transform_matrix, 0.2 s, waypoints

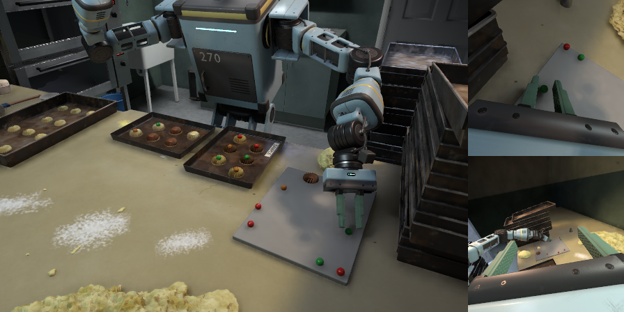R 470 -76 513, 27 96 -7, 96 -27 6, 110. L 641 612 44, 69 27 -67, 35 -94 -1, 26. Base. Camera 1246 623 546, -77 -39 -51, -44 90 -1
right matrix: -0.038 0.961 0.275 0.470 0.085 -0.271 0.959 -0.076 0.996 0.060 -0.072 0.513; gripper: 0.110
left matrix: 0.630 0.349 0.694 0.641 0.225 -0.937 0.267 0.612 0.743 -0.012 -0.669 0.044; gripper: 0.026
base: 0.000 0.000 0.000

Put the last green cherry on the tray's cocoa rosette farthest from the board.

right matrix: -0.039 0.961 0.275 0.470 0.085 -0.271 0.959 -0.076 0.996 0.061 -0.071 0.513
left matrix: 0.629 0.349 0.694 0.642 0.225 -0.937 0.267 0.612 0.744 -0.012 -0.668 0.036; gripper: 0.023
